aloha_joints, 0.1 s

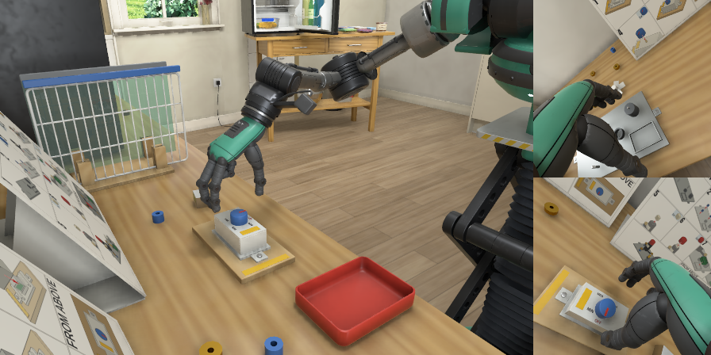R joints 32 52 -27 105 39 -70 31, 546 -292 105, -1 0 -100, 100 -2 -1, 77, tips 15 1 124, 24 93 126, 6 93 125, -10 40 67, -21 39 60. L joints 22 26 0 131 25 -106 18, 456 247 210, 0 0 -100, -100 0 0, 96, tips 15 12 123, 21 -106 124, 4 -106 125, -13 -107 122, -28 -104 102. Torso joints 254. Base. Camera 849 259 420, -51 -76 -41, -83 56 -2
[0.378, 0.453, -0.005, 2.293, 0.437, -1.842, 0.310, 1.00, 0.015, 0.012, 0.123, 0.021, -0.106, 0.124, 0.004, -0.106, 0.125, -0.013, -0.107, 0.122, -0.028, -0.104, 0.102, 0.551, 0.903, -0.468, 1.837, 0.685, -1.223, 0.548, 0.80, 0.015, 0.001, 0.124, 0.024, 0.093, 0.126, 0.006, 0.093, 0.125, -0.010, 0.040, 0.067, -0.021, 0.039, 0.060, 0.254, 0.000, 0.000, 0.000]

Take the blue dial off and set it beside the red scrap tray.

[0.379, 0.453, -0.006, 2.292, 0.436, -1.842, 0.310, 1.00, 0.015, 0.012, 0.123, 0.021, -0.106, 0.124, 0.004, -0.106, 0.125, -0.013, -0.107, 0.122, -0.028, -0.104, 0.102, 0.539, 0.897, -0.474, 1.830, 0.671, -1.206, 0.552, 0.73, 0.015, 0.007, 0.124, 0.024, 0.088, 0.126, 0.006, 0.087, 0.125, -0.010, 0.040, 0.067, -0.021, 0.039, 0.060, 0.254, 0.000, 0.000, 0.000]
